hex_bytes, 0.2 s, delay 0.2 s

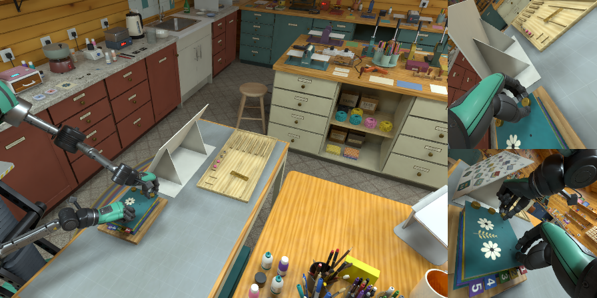R -358 896 712, 36 91 22, 75 -42 50, 3, tips 15 38 124, 23 56 126, 6 56 126, -10 40 66, -21 39 60. L -296 898 845, -1 100 1, -43 0 -90, 16, tips 15 -32 125, 24 -63 126, 7 -62 126, -10 -40 66, -21 -39 59. Base. Camera 977, 1 61 79, 100 -1 0

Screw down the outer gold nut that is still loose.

800800800800800800D4A8008008008008008008008008008008008008008008007FD7F08027F97FCB65FFF8077547CB7EA8597EE7F384F7E98008007D980A8007D8800800800
